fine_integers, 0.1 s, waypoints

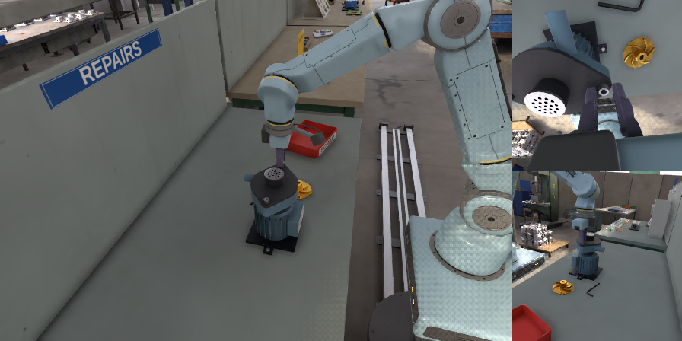R 539 7 186, 1 1 -100, 8 -100 -1, 20. Camera 388 629 648, 26 -75 -61, -96 -29 -6
53936,703,18621,-31295,-1217,-91,1979

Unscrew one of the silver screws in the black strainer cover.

54721,436,18613,-28847,12233,-21,1978
